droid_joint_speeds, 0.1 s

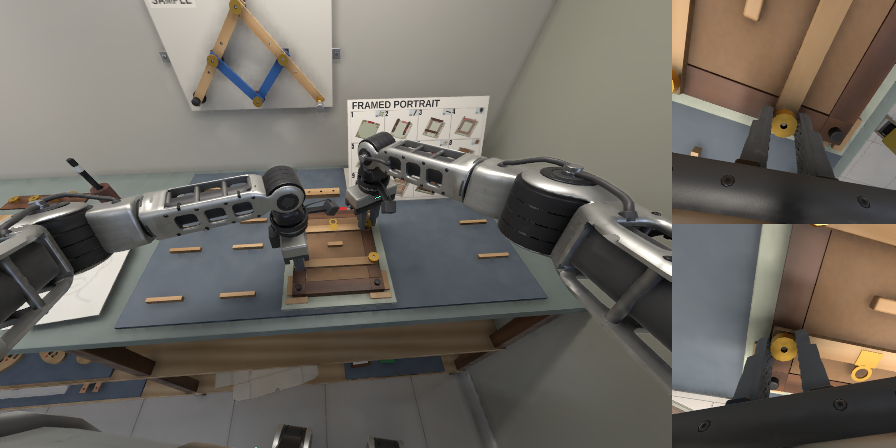R joints 76 2 -93 46 -98 77 10, 551 -26 60, 0 0 -100, -58 81 0, 24. L joints 60 35 -78 101 65 -88 -8, 416 126 61, 0 -1 -100, -95 -32 0, 22. Torso joints 455. Base. Head 6 48. Camera 118 9 527, 67 7 -74, 11 -99 0

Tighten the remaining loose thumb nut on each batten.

[0.00, 0.01, 0.06, 0.04, -0.06, 0.06, 2.18, 1.00, 0.27, 0.01, -0.30, 0.01, 0.16, 0.12, -1.95, 1.00, -0.009, 0.000, 0.000, 0.00, 0.00, 0.00]
